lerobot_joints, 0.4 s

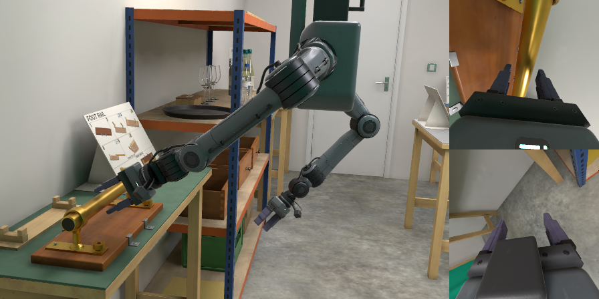R joints -45 13 -11 95 -4 -5 51, 203 -191 658, 64 25 -72, -32 -77 -55, 79. L joints 44 85 -85 99 11 -14 -3, 544 533 961, 86 2 -50, 50 1 86, 52. Torso joints 483. Base. Camera 32 1678 1367, 17 -96 -21, -98 -18 3
{"right_j1.pos": -44.9, "right_j2.pos": 13.2, "right_j3.pos": -11.3, "right_j4.pos": 95.3, "right_j5.pos": -3.6, "right_j6.pos": -5.3, "right_j7.pos": 51.2, "right_grip.pos": 84, "left_j1.pos": 44.4, "left_j2.pos": 85.4, "left_j3.pos": -84.9, "left_j4.pos": 98.8, "left_j5.pos": 10.6, "left_j6.pos": -14.2, "left_j7.pos": -2.5, "left_grip.pos": 56, "t1.pos": 483.2, "forward.pos": 0.0, "left.pos": 0.0, "turn_left.pos": 0.0}

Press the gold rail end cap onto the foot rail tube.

{"right_j1.pos": -44.9, "right_j2.pos": 13.3, "right_j3.pos": -11.3, "right_j4.pos": 95.4, "right_j5.pos": -3.6, "right_j6.pos": -5.3, "right_j7.pos": 51.2, "right_grip.pos": 84, "left_j1.pos": 41.1, "left_j2.pos": 89.3, "left_j3.pos": -86.3, "left_j4.pos": 111.3, "left_j5.pos": 18.3, "left_j6.pos": -20.7, "left_j7.pos": -14.4, "left_grip.pos": 59, "t1.pos": 483.1, "forward.pos": 0.0, "left.pos": 0.0, "turn_left.pos": 0.0}
